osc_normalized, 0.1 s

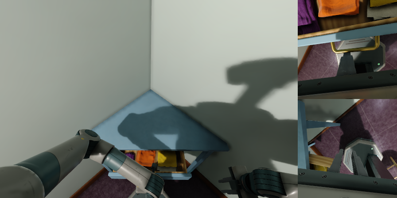R 219 -363 853, 8 9 -99, -100 -2 -8, 29. L 221 19 713, 5 16 -99, -2 -99 -16, 0. Base. Head 0 49. Camera 130 -3 1597, 66 0 -75, 0 -100 0

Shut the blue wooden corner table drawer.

[0.000, 0.000, 0.000, 0.000, 0.000, 0.000, 0.55, 0.052, 0.000, -0.001, -0.006, -0.020, -0.007, 1.00, 0.000, 0.000, 0.000, 0.000, 0.000]
